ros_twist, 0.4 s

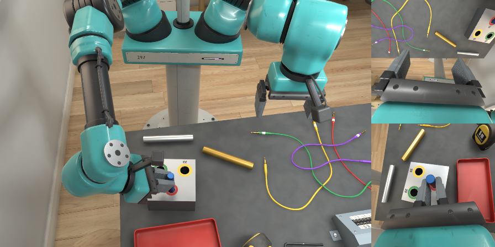R 771 -20 109, -25 74 -63, 95 32 0, 15. L 681 231 276, 0 0 -100, 0 -100 0, 94. Camera 1103 34 732, -63 -1 -77, -2 100 0

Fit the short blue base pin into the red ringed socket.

right_twist: {linear: {x: 0.000, y: 0.001, z: -0.024}, angular: {x: 0.00, y: 0.00, z: 0.00}}
right_gripper: {position: 0.000}
left_twist: {linear: {x: 0.000, y: 0.000, z: 0.000}, angular: {x: 0.00, y: 0.00, z: 0.00}}
left_gripper: {position: 0.094}
